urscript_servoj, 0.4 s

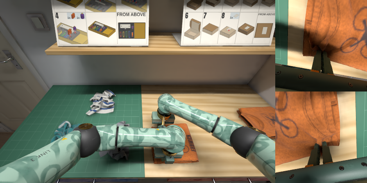R joints 55 22 -71 77 85 -101 -99, 487 -129 801, -1 0 -100, 0 100 0, 9. L joints 59 -10 -95 74 85 -99 119, 326 -125 801, 0 0 -100, 0 -100 0, 4. Torso joints 366. Base. Head 0 43. Camera 138 0 1408, 73 0 -68, 0 -100 0
servoj([0.9644, 0.3868, -1.2305, 1.3419, 1.4862, -1.7566, -1.7209]) # right
rq_move(235) # right
servoj([1.0273, -0.1788, -1.6630, 1.2960, 1.4847, -1.7346, 2.0797]) # left
rq_move(246) # left
set_torso([0.366])
set_base([0.000, 0.000, 0.0000])
set_head([0.0014, 0.7499])

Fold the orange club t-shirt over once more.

servoj([0.9838, 0.4128, -1.2282, 1.3996, 1.5194, -1.7973, -1.6788]) # right
rq_move(241) # right
servoj([1.0549, -0.1764, -1.6494, 1.3298, 1.5336, -1.7739, 2.1032]) # left
set_base([0.000, 0.000, 0.0002])
set_head([0.0018, 0.7510])
